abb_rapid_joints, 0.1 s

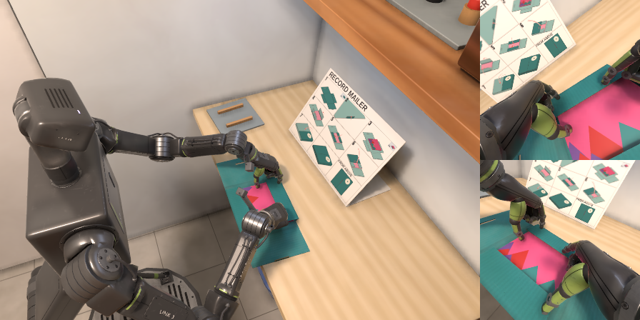R joints 37 23 -40 100 39 -69 39, 526 -44 25, -6 37 -93, 98 22 2, 79, tips 16 -19 120, 17 107 123, 6 43 74, -10 40 66, -22 39 60. L joints 42 17 -36 89 26 -78 33, 583 89 25, -2 -15 -99, -100 10 0, 40, tips 15 -11 125, 15 -88 126, 6 -44 75, -10 -40 66, -22 -39 60. Torso joints 422. Base. Camera 226 -638 1062, 22 63 -75, 94 -34 -1
T_ROB_R: MoveAbsJ [36.7,23.5,-39.7,99.5,38.5,-68.9,38.6], vmax, fine, tool0;
T_ROB_R: g_MoveTo 79.1;
T_ROB_R: Set_thumb [15.5,-18.8,120.3];
T_ROB_R: Set_index [16.8,107.4,122.6];
T_ROB_R: Set_middle [6.3,43.3,74.3];
T_ROB_R: Set_ring [-9.7,40.1,66.2];
T_ROB_R: Set_little [-21.6,39.1,59.6];
T_ROB_L: MoveAbsJ [41.9,17.0,-35.8,89.0,25.8,-77.8,33.3], vmax, fine, tool0;
T_ROB_L: g_MoveTo 39.9;
T_ROB_L: Set_thumb [14.8,-11.1,124.7];
T_ROB_L: Set_index [14.7,-88.4,125.6];
T_ROB_L: Set_middle [6.3,-43.6,74.7];
T_ROB_L: Set_ring [-9.9,-40.3,66.5];
T_ROB_L: Set_little [-21.6,-39.0,59.9];
Set_torso [422.5];
Set_base [0.0,0.0,0.0];

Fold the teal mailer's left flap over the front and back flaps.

T_ROB_R: MoveAbsJ [36.7,23.5,-39.7,99.4,38.5,-68.8,38.5], vmax, fine, tool0;
T_ROB_R: g_MoveTo 78.5;
T_ROB_R: Set_thumb [14.9,-17.8,121.2];
T_ROB_R: Set_index [16.7,107.2,122.6];
T_ROB_R: Set_middle [6.3,43.3,74.4];
T_ROB_R: Set_ring [-9.8,40.1,66.3];
T_ROB_R: Set_little [-21.4,39.2,59.6];
T_ROB_L: MoveAbsJ [41.9,16.8,-36.0,88.0,26.3,-78.1,33.1], vmax, fine, tool0;
T_ROB_L: g_MoveTo 37.3;
T_ROB_L: Set_thumb [15.5,-11.1,124.9];
T_ROB_L: Set_index [15.7,-82.9,125.6];
T_ROB_L: Set_middle [6.3,-43.6,74.8];
T_ROB_L: Set_ring [-10.0,-40.3,66.5];
T_ROB_L: Set_little [-21.4,-39.1,60.0];
